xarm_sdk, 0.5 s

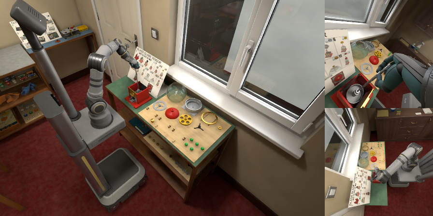R 460 116 1113, 22 4 -97, 18 -98 0, 0, tips 8 31 89, 16 45 92, 5 38 52. Base. Camera -182 -845 1920, 47 49 -74, 73 -69 0
arm.set_servo_cartesian([459.6, 115.8, 1112.5, -179.8, -12.9, 10.5])
arm.set_gripper_position(0)
arm.move_thumb(8.1, 31.5, 89.4)
arm.move_index(16.1, 45.0, 92.1)
arm.move_middle(5.4, 37.8, 52.4)
base.move(0.0, 0.0, 0.0)

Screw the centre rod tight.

arm.set_servo_cartesian([457.3, 116.0, 1110.8, -180.4, -12.4, -0.1])
arm.move_thumb(19.4, 52.8, 75.1)
arm.move_index(21.1, 24.8, 73.9)
arm.move_middle(5.4, 37.9, 52.3)
